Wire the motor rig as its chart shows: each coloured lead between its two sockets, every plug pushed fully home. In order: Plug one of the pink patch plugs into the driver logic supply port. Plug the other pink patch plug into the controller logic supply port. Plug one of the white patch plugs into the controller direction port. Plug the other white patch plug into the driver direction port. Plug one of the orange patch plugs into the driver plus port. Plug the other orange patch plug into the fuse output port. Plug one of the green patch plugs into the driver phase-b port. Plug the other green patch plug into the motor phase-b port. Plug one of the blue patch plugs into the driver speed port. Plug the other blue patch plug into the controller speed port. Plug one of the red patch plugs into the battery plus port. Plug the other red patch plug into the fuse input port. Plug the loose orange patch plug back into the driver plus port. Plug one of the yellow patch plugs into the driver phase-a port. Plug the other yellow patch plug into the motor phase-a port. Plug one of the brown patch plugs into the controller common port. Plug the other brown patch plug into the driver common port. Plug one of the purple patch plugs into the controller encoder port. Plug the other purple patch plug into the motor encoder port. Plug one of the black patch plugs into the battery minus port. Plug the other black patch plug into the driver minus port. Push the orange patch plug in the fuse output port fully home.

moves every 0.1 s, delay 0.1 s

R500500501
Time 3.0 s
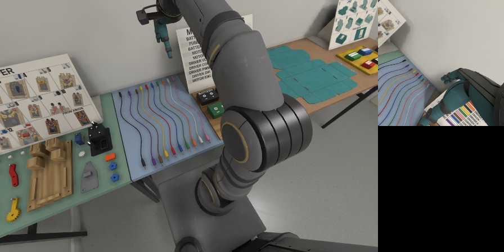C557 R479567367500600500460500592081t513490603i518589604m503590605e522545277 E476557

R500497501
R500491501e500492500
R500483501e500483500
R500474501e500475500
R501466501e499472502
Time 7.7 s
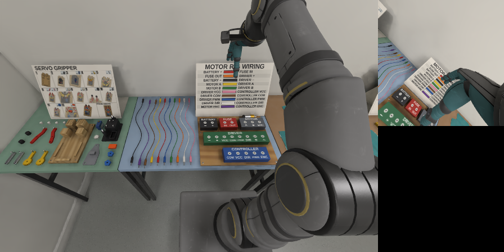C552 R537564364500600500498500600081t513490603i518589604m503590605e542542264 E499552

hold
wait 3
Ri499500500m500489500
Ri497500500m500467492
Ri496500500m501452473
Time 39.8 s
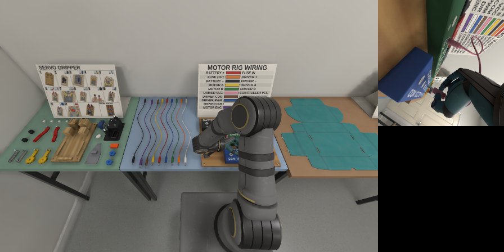C552 R564652336582536456548497588002t516528591i515546592m506538552e540563310 E500552

hold
R501500501497500505500
R501501501495500509500
R501502501495500510500
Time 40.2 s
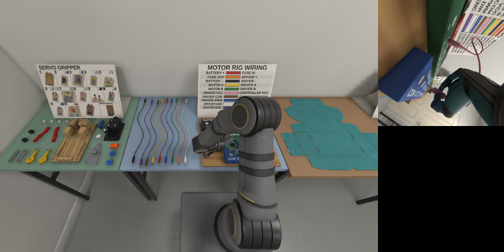C552 R564652336582537456548499588002t516528591i516546592m506538552e541562309 E500552

R501504500
R501505500e506502501
R501506500
R501506500
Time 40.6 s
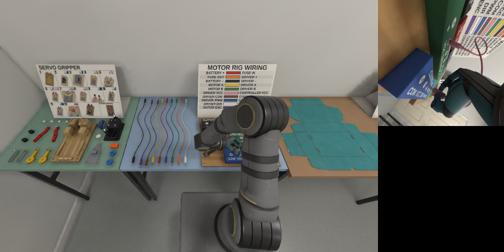C552 R564653336579541454548506588002t516528591i516546592m506538552e543561308 E500552

R500506501
hold
hold
hold
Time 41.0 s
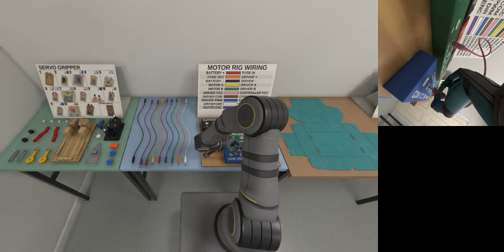C552 R564655336579541454548506588002t516528591i516546592m506538552e543562309 E500552

hold
Rt501510495i502489492m500500501
R501502500503500503500t501513493i503487490
R501504500507501508500t501515492i503485488
R501507499511502513500t502517491i503483487
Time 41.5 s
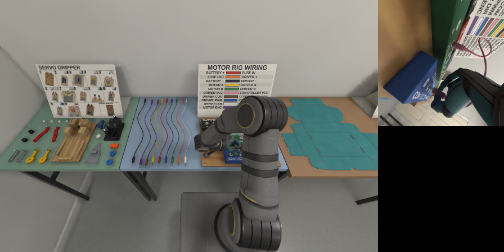C552 R564655336579542455548505588002t516528591i516546592m506538552e543562309 E500552

R501510499513502517500t503519490i504482486
R501512499511502516500
R500514500508501511500
R500514500
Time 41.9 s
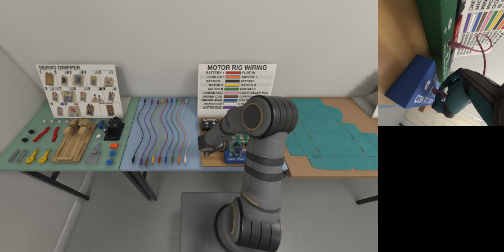C552 R564658336569560460549502587002t514528591i515547592m506538553e545558305 E500552

hold
Rt504519489i504482487
hold
hold
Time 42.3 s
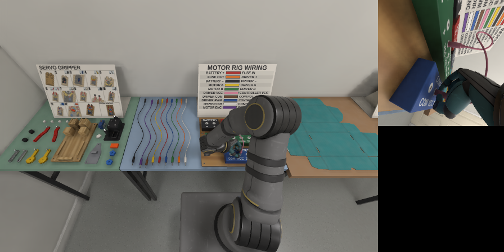C552 R562662335567563461550500587001t511529590i515547592m506538553e544561304 E500552

hold
R501504501499498500500t504514493i503485490
R501503501499496500500t502505498i501494497
R501501501499494500500t500499500i500501500
R501500500499493500500t500499500
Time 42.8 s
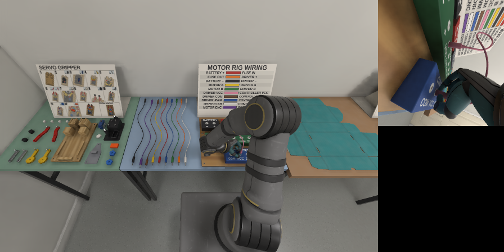C552 R564660336568563463547501588002t511528590i515547593m506538553e545558305 E500552

R502499500499497500500t501498500i500503500
R502499500499501500500t500498500
R502499501500505500500t500494501i499508499m500500501
R500498501500506500500t501491501i499508499m500499504
